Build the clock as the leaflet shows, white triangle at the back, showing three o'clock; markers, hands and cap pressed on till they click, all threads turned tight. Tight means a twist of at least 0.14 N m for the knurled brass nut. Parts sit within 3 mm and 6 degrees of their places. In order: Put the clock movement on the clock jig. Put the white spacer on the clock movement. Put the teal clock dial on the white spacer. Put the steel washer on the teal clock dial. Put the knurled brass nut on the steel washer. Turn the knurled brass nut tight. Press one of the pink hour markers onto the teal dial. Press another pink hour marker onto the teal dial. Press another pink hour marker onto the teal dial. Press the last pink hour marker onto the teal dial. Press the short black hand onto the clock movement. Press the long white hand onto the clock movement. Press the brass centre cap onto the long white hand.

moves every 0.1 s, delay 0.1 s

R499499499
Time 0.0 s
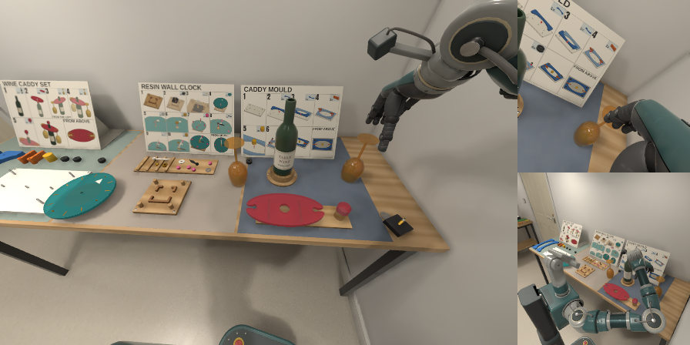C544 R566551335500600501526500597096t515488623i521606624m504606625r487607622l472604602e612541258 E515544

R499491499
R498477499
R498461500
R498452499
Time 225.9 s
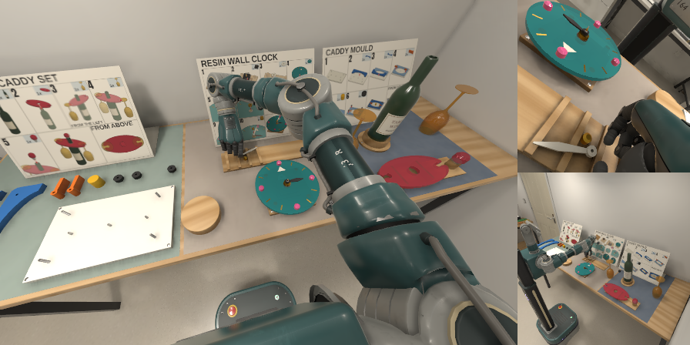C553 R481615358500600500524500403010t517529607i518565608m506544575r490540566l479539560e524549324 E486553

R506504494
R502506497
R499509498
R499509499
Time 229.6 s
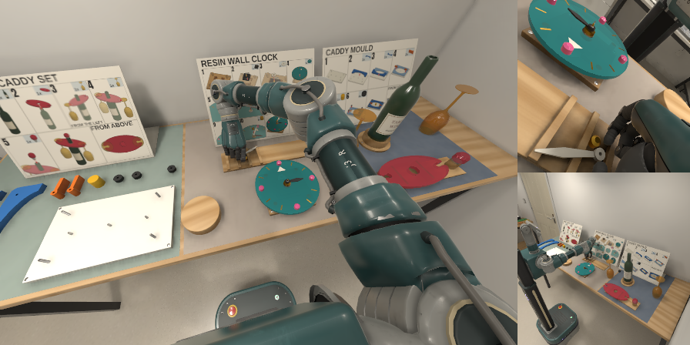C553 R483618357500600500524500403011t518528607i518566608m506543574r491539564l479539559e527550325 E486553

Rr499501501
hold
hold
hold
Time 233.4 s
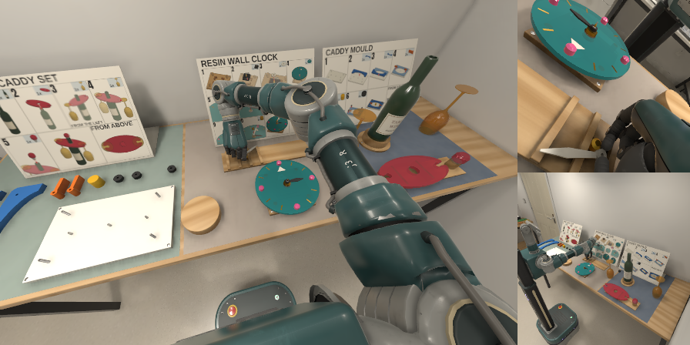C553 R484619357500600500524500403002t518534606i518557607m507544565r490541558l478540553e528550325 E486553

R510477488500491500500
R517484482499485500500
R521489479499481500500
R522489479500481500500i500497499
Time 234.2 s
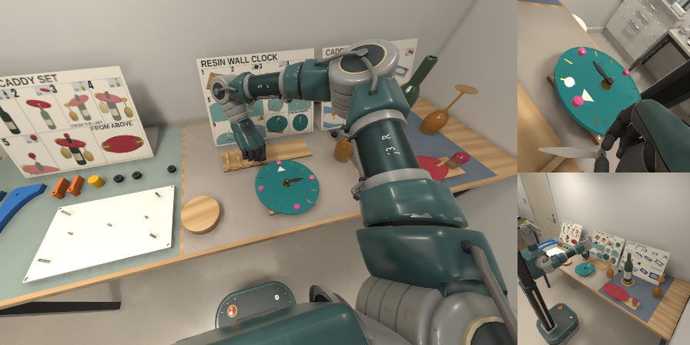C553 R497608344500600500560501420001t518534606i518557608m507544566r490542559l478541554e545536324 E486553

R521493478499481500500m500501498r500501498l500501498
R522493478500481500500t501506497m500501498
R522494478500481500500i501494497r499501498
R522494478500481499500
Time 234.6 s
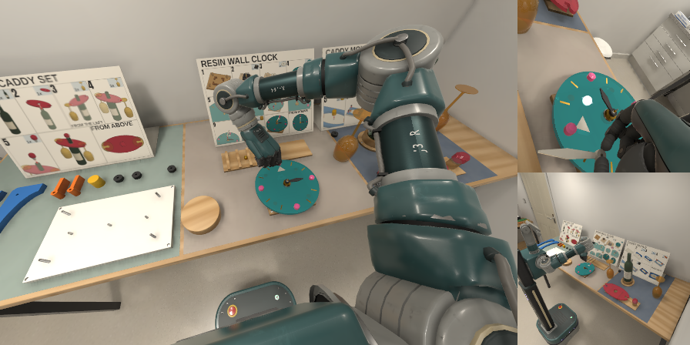C553 R507605336499600500580501439002t518534607i519557608m507545564r490543557l478542551e555531321 E486553

R521495478499481499500
R521495478499482499500e520491491
R520495479500483499500
R517497482500485500500
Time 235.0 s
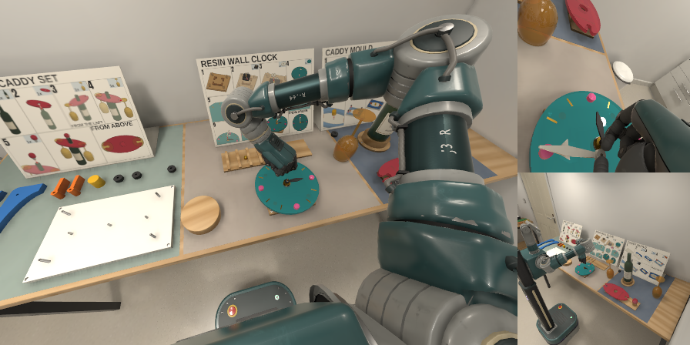C553 R517603326500600500594500466002t518534607i519557608m507545563r489543556l478542551e566526317 E486553

R511502488499490500500
R505507494
R501506497500499499500t500506498i501495498m500500499
Rt499504498i500497498m500499500r500499501
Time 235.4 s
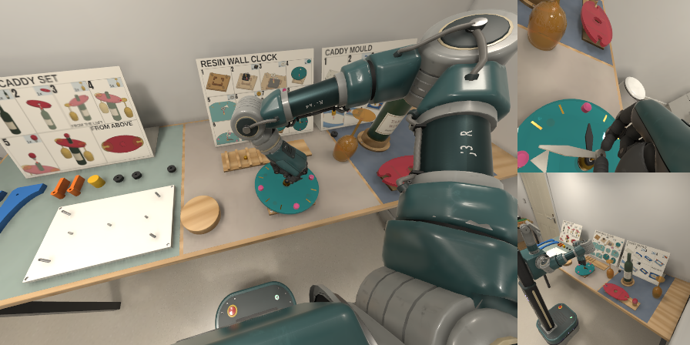C553 R521604322500600499598500478002t518534607i519557608m507545563r489543556l478542551e569527316 E486553

Rt499503499i500497499m500499502r500499502l501499502
Rm500499503r500499503
R499500499499500500500t501503499m500499503l501499502
R499502499497499500500m500500502r500499502l501499502
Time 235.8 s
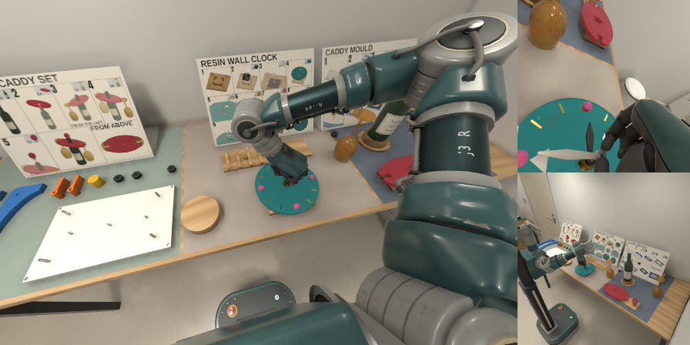C553 R521604322500600500598500478002t517534607i518557608m507544565r490542558l478541552e569527316 E486553

R500503498494499499500
R501504497494499499500
R500505498
R500505499
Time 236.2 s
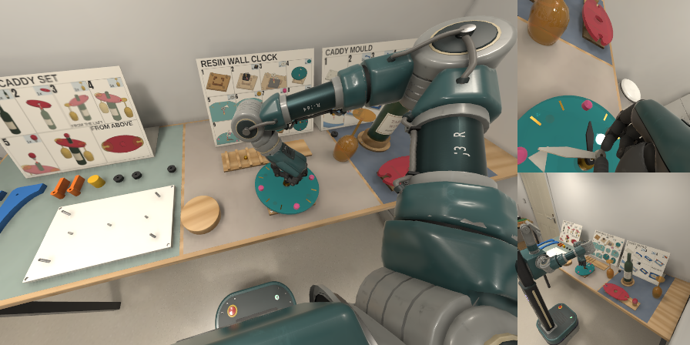C553 R522605321501600493598498480002t518534607i518557608m507544567r490541560l479540554e568528316 E486553

R499505499
R499506498
R499506498
R500504499
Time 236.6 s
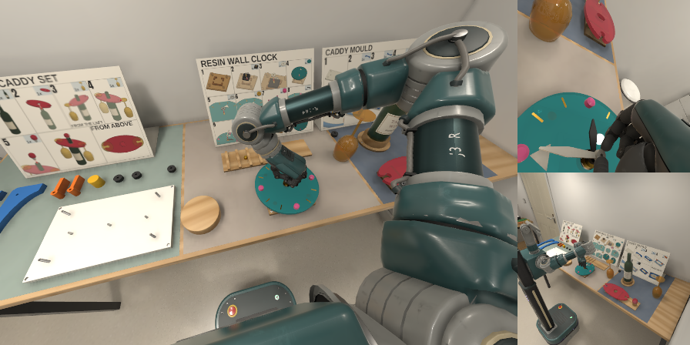C553 R522608321501600492598497480002t518534607i518557608m507544567r490541560l479540554e568530317 E486553

R499499499t500504498i501497498m500500501
Ri501496498
Rm499500500r500500499l500501499
R500500499m500500499
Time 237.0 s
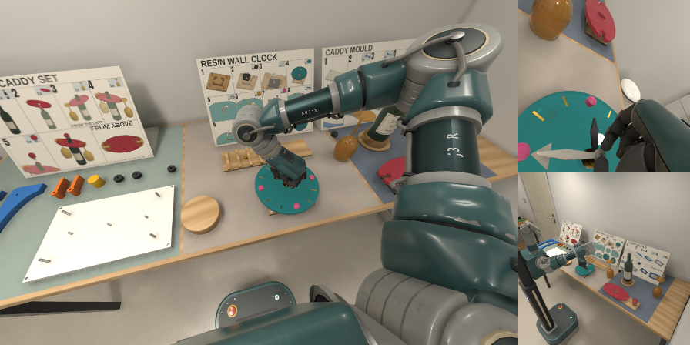C553 R522608321501600492598497480001t518534607i519557608m507544567r490541560l479540554e568530317 E486553

hold
hold
R498500499504503501500t500503499i500497498
R497501498508505501500t500505498i501496497
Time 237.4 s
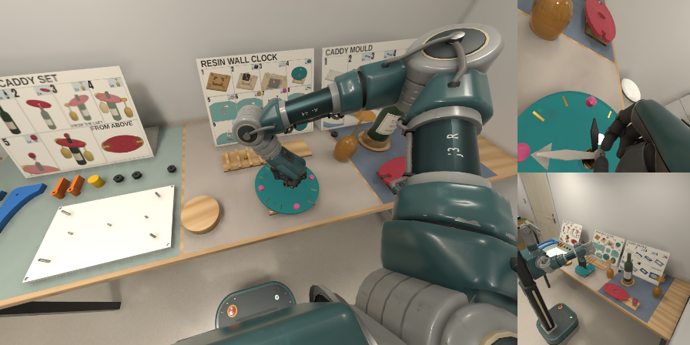C553 R522609321501600492598497480001t518534607i519557608m507544566r490541559l478541553e568530317 E486553

R498502498506504501500i501495497m500500499r500501499l500500499
Rt500506498i501494497m500501498r500501498
R499503499t500506497i501493496m500501497l500501498
Rt500508497i501492496r500501498
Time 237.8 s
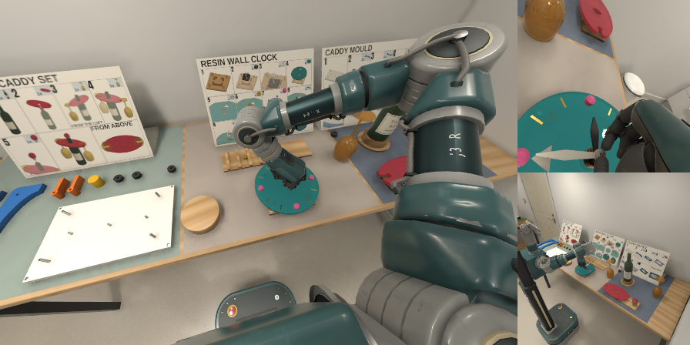C553 R521609321500600500597500475001t518534607i519557608m507544565r490542558l478541553e568530317 E486553

Rt501509496i502491495
Rt501510496i502490495
Rt501511495i502489494
hold
hold
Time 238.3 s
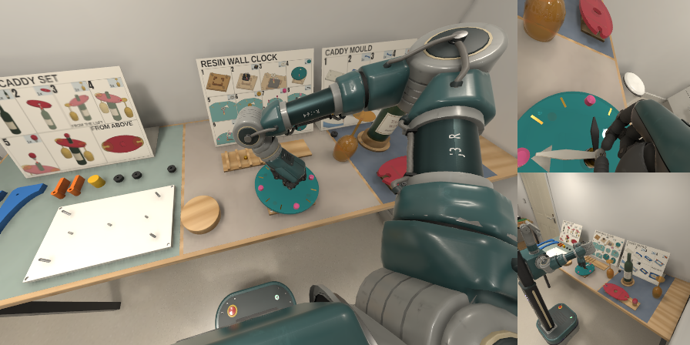C553 R521609321499600500597500475002t518534606i518557608m507545563r490543556l478542551e568530317 E486553

R499503499t501510495
R499504499500499500500
R499505499
R499507499
R499509499
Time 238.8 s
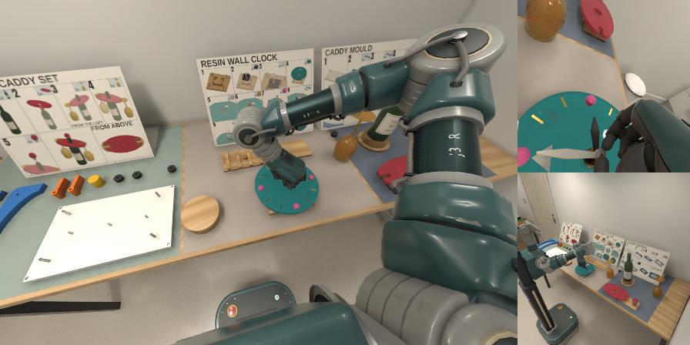C553 R521609322499600500597501476002t518534606i518557607m507545563r490543556l478542551e568530317 E486553

R499510499
hold
R499508499
R499504499
R499501499
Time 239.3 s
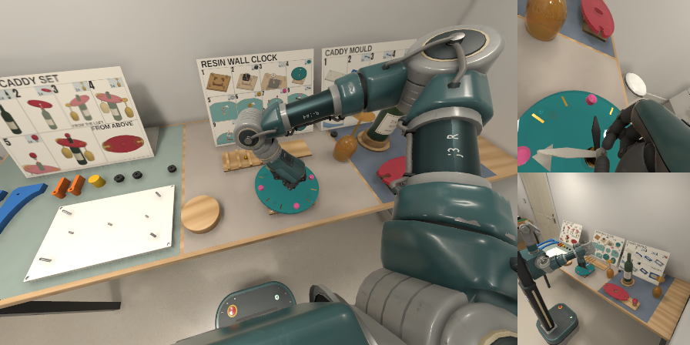C553 R521610322499600500597501476002t518534605i518558607m507545563r490543556l478542551e568530318 E486553

R499499499
R499498499
R499498499
Rt500508496i501492496m500500499r500500499
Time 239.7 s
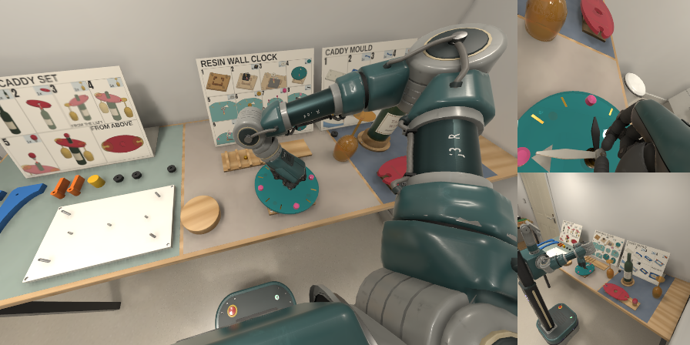C553 R521609321499600500597501476002t518534606i518557608m507545563r490543556l478542551e568530317 E486553

Rt500505497i501495497
hold
Rt500506497i501494497
Rt500505498i501495498
R499500499t500502499i500498499
R499501499t500499500i500501500
Rt500498500i500502500
R499500499t500497500i500503500
Rt500497500i499503500
